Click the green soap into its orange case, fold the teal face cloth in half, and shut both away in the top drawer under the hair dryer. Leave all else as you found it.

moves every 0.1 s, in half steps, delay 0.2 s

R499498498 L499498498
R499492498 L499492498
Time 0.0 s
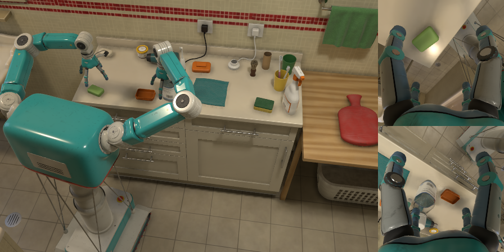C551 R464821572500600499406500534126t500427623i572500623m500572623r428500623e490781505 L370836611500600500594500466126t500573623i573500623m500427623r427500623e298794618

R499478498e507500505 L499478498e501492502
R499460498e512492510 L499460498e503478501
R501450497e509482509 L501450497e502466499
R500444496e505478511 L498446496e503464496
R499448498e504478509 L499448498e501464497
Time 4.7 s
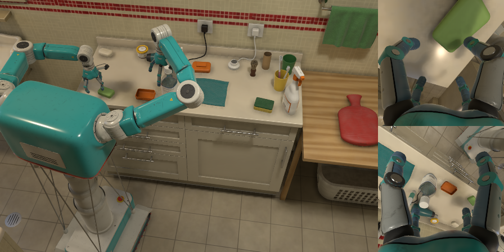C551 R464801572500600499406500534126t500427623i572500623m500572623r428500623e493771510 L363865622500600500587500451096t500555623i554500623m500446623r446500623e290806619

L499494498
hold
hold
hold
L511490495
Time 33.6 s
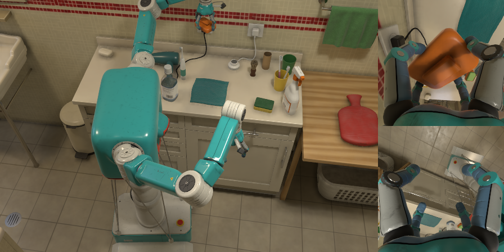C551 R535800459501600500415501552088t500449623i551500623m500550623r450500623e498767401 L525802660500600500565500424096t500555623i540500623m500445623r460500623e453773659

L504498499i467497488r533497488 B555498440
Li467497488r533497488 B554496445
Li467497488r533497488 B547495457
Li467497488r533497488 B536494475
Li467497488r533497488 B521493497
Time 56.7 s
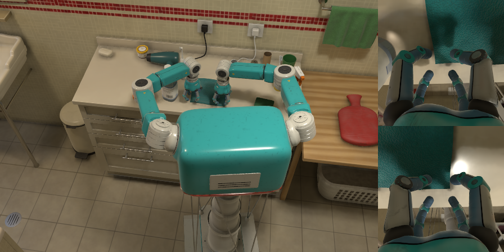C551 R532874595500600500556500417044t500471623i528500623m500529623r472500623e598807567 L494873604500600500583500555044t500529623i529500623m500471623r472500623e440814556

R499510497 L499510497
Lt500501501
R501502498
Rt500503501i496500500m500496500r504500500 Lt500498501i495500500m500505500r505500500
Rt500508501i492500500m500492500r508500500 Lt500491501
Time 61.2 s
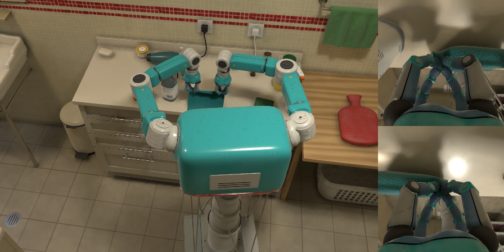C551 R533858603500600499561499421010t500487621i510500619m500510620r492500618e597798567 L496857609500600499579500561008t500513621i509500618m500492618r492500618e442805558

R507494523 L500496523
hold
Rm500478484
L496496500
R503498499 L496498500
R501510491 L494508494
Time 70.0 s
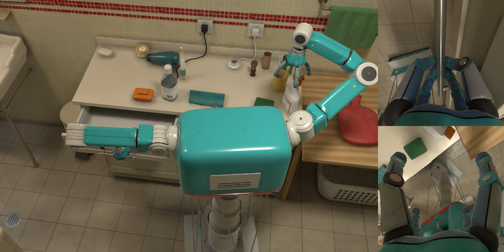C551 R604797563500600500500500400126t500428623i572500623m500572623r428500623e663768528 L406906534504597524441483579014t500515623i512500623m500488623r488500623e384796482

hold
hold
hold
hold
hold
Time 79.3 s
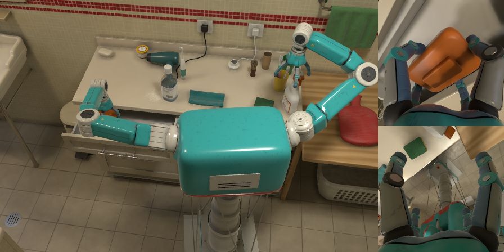C551 R604797564500600500500500400126t500428623i572500623m500572623r428500623e663768528 L384882577500600500401500516100t500557623i540500623m500444624r460500623e389809507

L501584498i466498488r534498488
L501568498i466498488r534498488
L501548498i466498488r534498488
L501530498t500481500i474498492m500527498r526498492
L501512498t500493501i491499499m500509501r509499499
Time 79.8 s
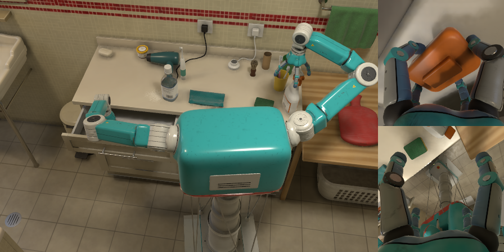C551 R604797564500600500500500400126t500428623i572500623m500572623r428500623e663768528 L384903577500600500401500516100t500557623i540500623m500444624r460500623e392821510

Lt500501500i501500500m500499500r499500500
Lt500502500i502500500m500498500r498500500
Lt500503500i503500500m500497500r497500500
Lt500503500i504500500m500496500r497500500
Lt500509500i520500500m500487500r480500500
Li522500500r478500500
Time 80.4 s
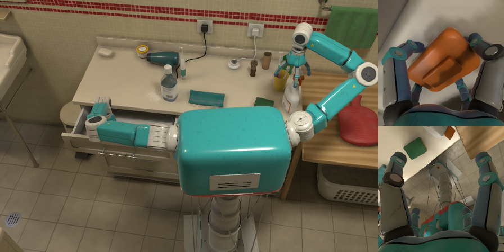C551 R604797564500600500500500400126t500428623i572500623m500572623r428500623e663768528 L384905577500600500401500516108t500562623i544500623m500440624r456500623e393822511

Lt500504500m500491499
Lm500499499
Lt500498500m500503499
Lt500498500m500505500
hold
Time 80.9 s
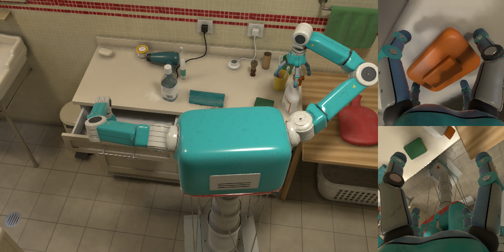C551 R604797564500600500500500400126t500428623i572500623m500572623r428500623e663768528 L384905577500600500401500516124t500568623i565500623m500430624r435500623e393822511

Lm500502500
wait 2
L498480499
L498460499
L500434500
L500416500
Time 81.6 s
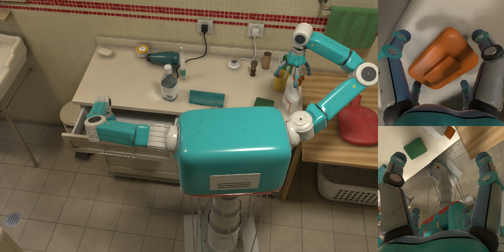C551 R604797564500600500500500400126t500428623i572500623m500572623r428500623e663768528 L383901577500600500401500516119t500566623i566500623m500434623r434500623e392820510

L500408500
L503408499t500499500i499500500r501500500
L511408497498508499500i499500500m500501500r501500500
L523412498498520499500t500497500i498500500m500503500r502500500
L543436496501538498500t500495501i493500501m500506501r507500501
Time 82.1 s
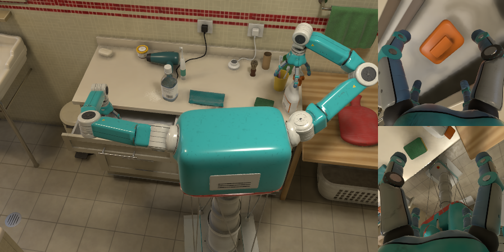C551 R604797564500600500500500400126t500428623i572500623m500572623r428500623e663768528 L385875576500600500402500520117t500565623i565500623m500435624r435500623e388807506

L561464493501554498500t500497500i497500500m500502500r503500500
L567480490498562499500t500496501i494500501m500506501r506500501
L569486491498564499500t500489501i484500501m500517501r516500501
L571488492500562500500t500499500i501500500m500500499r499500500
L571488492501562498500t500495500i491500500m500508500r509500500
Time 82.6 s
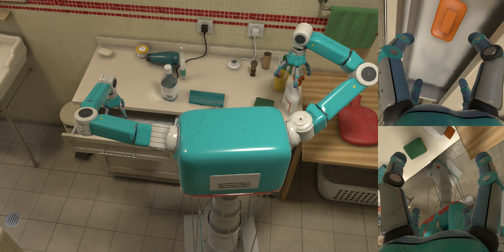C551 R604797564500600500500500400126t500428623i572500623m500572623r428500623e663768528 L400868575500600500422500562101t500558624i556500624m500443625r444500624e387802505

L569488491501562498500t500503499i504500499m500496499r496500499
L569488491500562500500t500499500i496500500m500504500r504500500
L571488492498562499500t500490500i485500499m500517499r515500499
L569488491498562499500t500496500i498500500m500502500r502500500
L569488491501562498500t500488499i488500499m500511499r512500499
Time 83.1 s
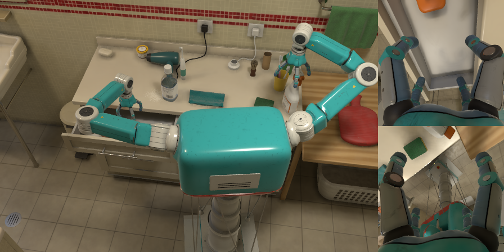C551 R604797564500600500500500400126t500428623i572500623m500572623r428500623e663768528 L419865573500600500470500595090t500554624i549500624m500450624r451500624e388803508

L569488491501562498500t500500499i505500499m500494499r495500499
L572488490498562499500
L571488492500562500500t500502500i505500500m500496500r495500500
L569488491501562498500i501500500r499500500
L569486491499562497500t500497500i498500500m500503500r502500500
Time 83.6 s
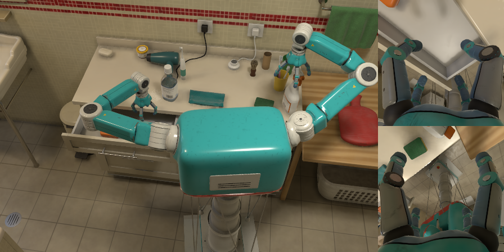C551 R604797564500600500500500400126t500428623i572500623m500572623r428500623e663768528 L438862571500600500529500596085t500549623i548500623m500451623r452500623e392806515

L569486491498562499500t500494499i492500499m500508499r508500499
L569488491500562500500t500497500i497500500m500502500r503500500
L571488492500562500500t500495500i493500500m500507500r507500500e527508543
L570488494501562498500t500489499i485500498m500515498r515500498e534502547
L567488499501562498500t500497500i496500500m500504500r504500500e537506547
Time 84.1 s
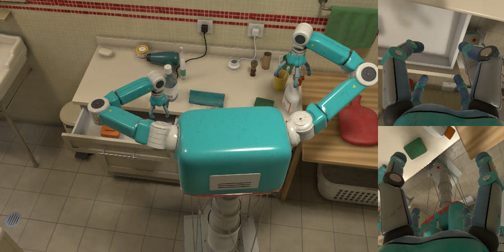C551 R604797564500600500500500400126t500428623i572500623m500572623r428500623e663768528 L460859568500600500581500558071t500543623i542500623m500458623r458500623e399809527

L564488507500562500500t500491499i488500498m500512498r512500498
L561488519500562500500t500502501i504500501m500496501r496500501
L559488527500562500500t500500501i501500500m500499500r499500500
L555488536498562499500i504500501m500496501r496500501
L553488547499562497500i500500501m500500501r500500501
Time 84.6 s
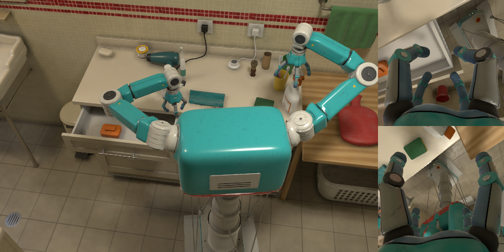C551 R604797564500600500500500400126t500428623i572500623m500572623r428500623e663768528 L475857572499600500600501509060t500537623i535500623m500464623r465500623e410811540

L550488559501562498500t500495499i494500499m500506499r506500499
L547488569503562499500t500496500i497500500m500503500r503500500
L543486579500562500500t500494498i493500498m500507498r507500498
L541488586500564500500t500489497i485500496m500515496r515500496
L537488591501562498500t500498500i498500500m500502500r502500500
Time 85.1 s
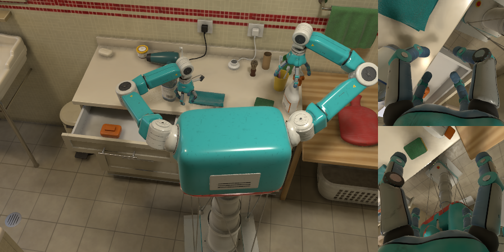C551 R604797564500600500500500400126t500428623i572500623m500572623r428500623e663768528 L488854589500600499588500452052t500533623i532500623m500468623r468500623e427808552

L535488588501560498500t500494499i492500498m500508498r508500498
L527490566503546499500t500502502i506500503m500495503r494500503
L518492544503530499500t500502501m500496502
L506494520503514499500
L501496506i502500500r498500500
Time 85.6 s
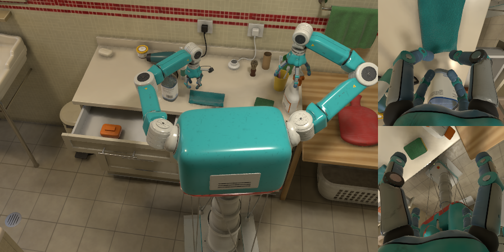C551 R604797564500600500500500400126t500428623i572500623m500572623r428500623e663768528 L497852610500600499557500418042t500528623i527500623m500473623r473500623e445804559

L500498500500500500500
hold
hold
L501514494
L499534490500498500500
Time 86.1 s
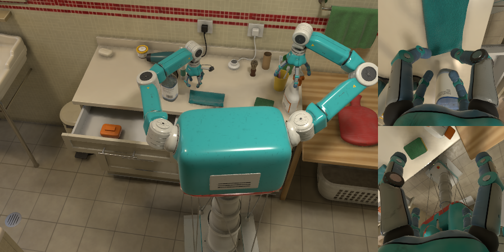C551 R604797564500600500500500400126t500428623i572500623m500572623r428500623e663768528 L497852611500600500555500417046t500530623i529500623m500471623r471500623e446804559

L497558489500494500500
L497574489500492500500
L500574488
L500560493
L500544496
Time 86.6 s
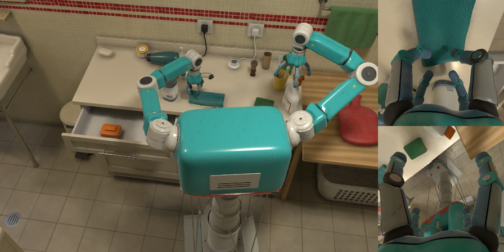C551 R604797564500600500500500400126t500428623i572500623m500572623r428500623e663768528 L497870608500600499558499419046t500530623i529500623m500471623r471500623e445812558

L501528498
L499514497
L499508497t500497500i497500500m500504500r503500500
L499508497500498500500t500489501i490500501m500510501r511500501
Lt500493498i490500497m500511497r511500497
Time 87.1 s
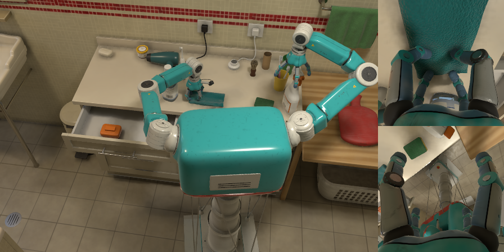C551 R604797563500600500500500400126t500428623i572500623m500572623r428500623e663768528 L497875608500600500558500419044t500529623i529500622m500471623r471500623e445816557

Lt500484493i477500490m500523490r523500490
Lt500478488i469500481m500531481r531500481
L498504499t500482491i475500486m500525486r524500486
Lt500487494i480500489m500519489
Lm500519488
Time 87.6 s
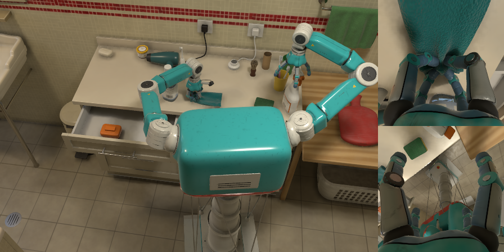C551 R604797563500600500500500400126t500428623i572500623m500572623r428500623e663768528 L497875608500600500559500419011t500513619i513500618m500489618r487500618e445816557

Lt500487493i479500487m500520487r521500487
Lr522500487
Lm500521487
L499500497t500486492
L501488498i478500486m500521486r522500486
L506474499r523500486
L511454497m500522485
L515436495t500486492r523500485
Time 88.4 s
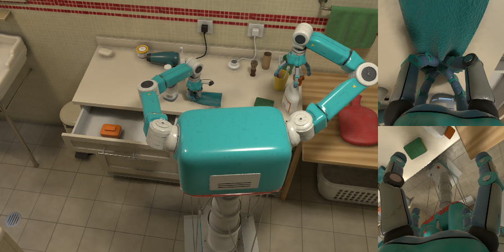C551 R604797564500600500500500400126t500428623i572500623m500572623r428500623e663768528 L497874608500600500559500419011t500513619i512500619m500489619r487500619e445815558

L515430495
L514428497i478500486
L513426498t500485491i477500485
L511422497
L509420496
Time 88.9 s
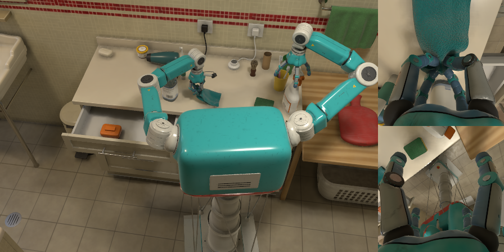C551 R604797564500600500500500400126t500428623i572500623m500572623r428500623e663768528 L501857608500600500559500419010t500513620i512500620m500489620r487500620e447805559

L507422497m500523485r524500485
L504438498
L503456499m500523484r524500484e510484504
Re501500498 L501476498
Lt500484490
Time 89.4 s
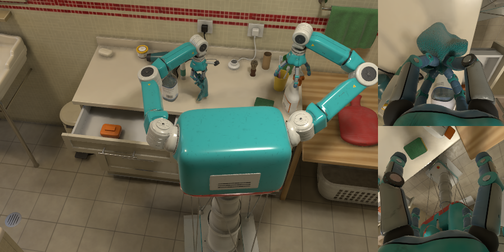C551 R604797564500600500500500400126t500428623i572500623m500572623r428500623e663769528 L503839607500600500559500419010t500513620i512500620m500489620r487500620e449796560

hold
Li476500484
hold
Lr525500483
hold
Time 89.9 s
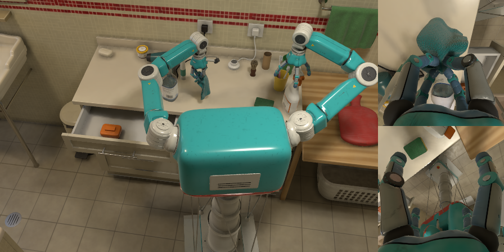C551 R604797564500600500500500400126t500428623i572500623m500572623r428500623e663768528 L503837607500600500559500419010t500513620i512500620m500489620r487500620e449796560

hold
hold
hold
hold
hold
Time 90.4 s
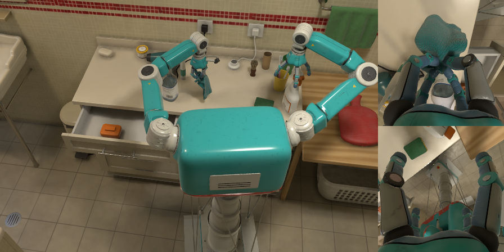C551 R604797564500600500500500400126t500428623i572500623m500572623r428500623e663768528 L503837607500600500559500419010t500513620i512500620m500489620r488500620e449796560

hold
hold
hold
hold
hold
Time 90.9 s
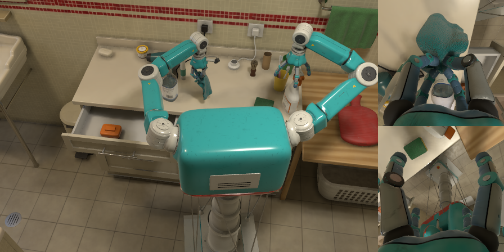C551 R604797564500600500500500400126t500428623i572500623m500572623r428500623e663768528 L503837607500600500559500419010t500513620i512500620m500489620r488500620e449796560

hold
hold
hold
hold
hold
